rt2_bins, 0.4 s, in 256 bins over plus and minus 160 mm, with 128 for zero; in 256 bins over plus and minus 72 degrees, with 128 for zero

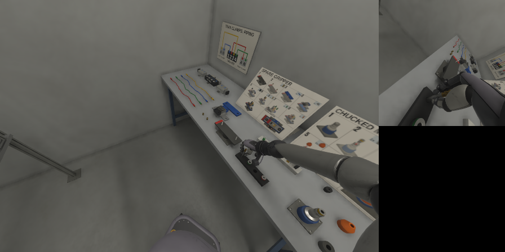R 556 -27 58, 0 0 -100, 57 82 0, 4, tips 13 29 105, 20 45 106, 5 47 106, -9 34 55. Base. Camera 117 40 655, 56 35 -75, 53 -85 0

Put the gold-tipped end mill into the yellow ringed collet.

0 128 128 136 128 128 128 255 128 132 128 128 130 127 128 126 128 128 128 127 128 128 128
